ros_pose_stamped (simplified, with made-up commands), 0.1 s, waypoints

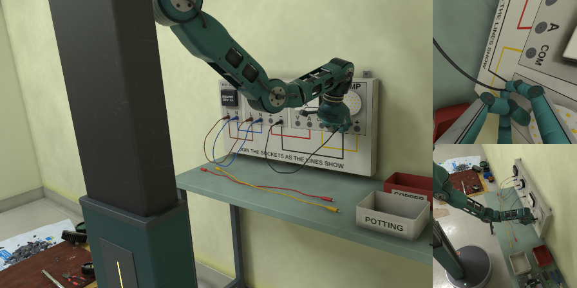R 642 -145 1036, 68 15 -71, 73 -23 65, 16, tips 0 29 105, 9 5 152, -9 5 152. Base. Camera -543 -621 1357, 73 63 -26, 63 -77 -9
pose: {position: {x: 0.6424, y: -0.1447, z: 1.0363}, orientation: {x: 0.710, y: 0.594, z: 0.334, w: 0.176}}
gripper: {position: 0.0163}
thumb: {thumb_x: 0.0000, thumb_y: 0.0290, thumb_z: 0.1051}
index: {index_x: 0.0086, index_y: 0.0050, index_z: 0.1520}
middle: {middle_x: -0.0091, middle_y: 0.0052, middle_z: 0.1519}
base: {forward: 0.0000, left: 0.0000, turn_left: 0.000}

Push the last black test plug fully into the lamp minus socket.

pose: {position: {x: 0.6545, y: -0.1456, z: 1.0378}, orientation: {x: 0.708, y: 0.593, z: 0.338, w: 0.182}}
gripper: {position: 0.0014}
thumb: {thumb_x: 0.0000, thumb_y: 0.0299, thumb_z: 0.1061}
index: {index_x: -0.0072, index_y: -0.0044, index_z: 0.1428}
middle: {middle_x: 0.0065, middle_y: -0.0038, middle_z: 0.1428}
base: {forward: 0.0007, left: 0.0000, turn_left: 0.000}
